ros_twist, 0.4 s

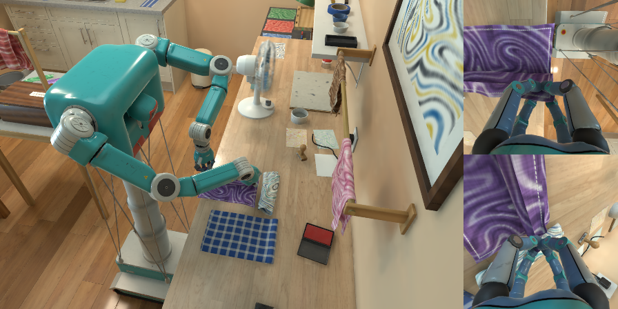R 544 29 979, 13 56 -82, 80 42 42, 3, tips 0 -8 121, 1 0 117, 0 8 121, -10 0 122. L 341 21 993, 5 2 -100, -69 -72 -5, 1, tips 0 8 121, 7 0 121, 0 -6 120, -8 0 121. Base. Camera 669 -909 2011, -16 71 -69, 98 22 -1

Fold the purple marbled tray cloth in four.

right_twist: {linear: {x: 0.001, y: -0.056, z: -0.049}, angular: {x: -0.01, y: 0.04, z: 0.00}}
right_gripper: {position: 0.000}
right_thumb: {thumb_x: 0.000, thumb_y: 0.000, thumb_z: 0.000}
right_index: {index_x: 0.000, index_y: 0.000, index_z: 0.000}
right_middle: {middle_x: 0.000, middle_y: 0.000, middle_z: 0.000}
right_ring: {ring_x: 0.000, ring_y: 0.000, ring_z: 0.000}
left_twist: {linear: {x: 0.002, y: -0.068, z: -0.059}, angular: {x: 0.26, y: 0.08, z: 0.03}}
left_gripper: {position: 0.000}
left_thumb: {thumb_x: 0.000, thumb_y: 0.000, thumb_z: 0.000}
left_index: {index_x: 0.000, index_y: 0.000, index_z: 0.000}
left_middle: {middle_x: 0.000, middle_y: 0.000, middle_z: 0.000}
left_ring: {ring_x: 0.000, ring_y: 0.000, ring_z: 0.000}
cmd_vel: {linear: {x: 0.000, y: 0.000}, angular: {z: 0.000}}
